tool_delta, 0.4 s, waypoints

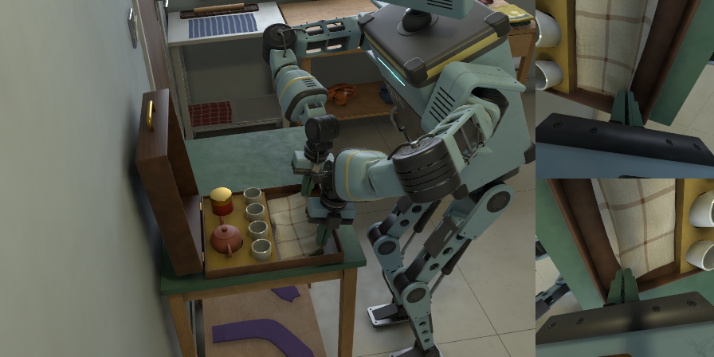R 55 960 1204, -22 97 -2, -97 -22 -13, 3. L 83 958 1001, -22 98 -2, 97 22 13, 3. Base. Camera 998, -3 60 80, 100 6 0

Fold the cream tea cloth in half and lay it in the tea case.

R500486507496500500502 L500516507504500500502 B500500500
